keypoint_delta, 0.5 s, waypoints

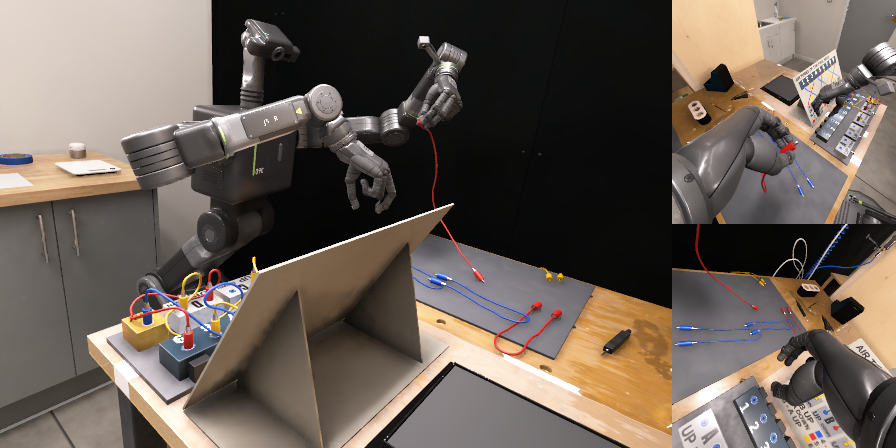R 85 224 825, 4 99 9, 99 -3 -13, 33, tips 15 23 124, 23 71 125, 6 71 125, -10 40 66, -21 39 60. L 226 57 1042, -50 85 -18, -34 0 94, 9, tips 16 -34 124, 24 -59 125, 7 -57 126, -10 -43 56, -22 -42 51. Base. Camera 1292, 3 32 95, 100 -8 0

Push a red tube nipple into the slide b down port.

R608536581503500449494501470t500500500i500500500m500500500r500500500l500500500 L490478543503500489497500507t501490497i499503499m499506498r500500500l501501500 B500500500
